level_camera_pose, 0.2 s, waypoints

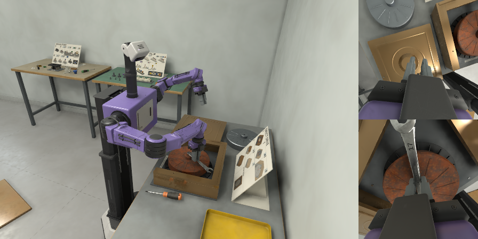R 124 833 1080, -1 100 -1, -82 -2 -58, 17. L 196 665 1500, 27 93 -27, -71 0 -70, 18. Base. Camera 941, 2 47 88, 100 -3 0
R531708520499600499418498442017 L549666625527593473429500430018 B500500500

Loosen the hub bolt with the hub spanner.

R534709523500600500433500425000 L549667625527592473429500430018
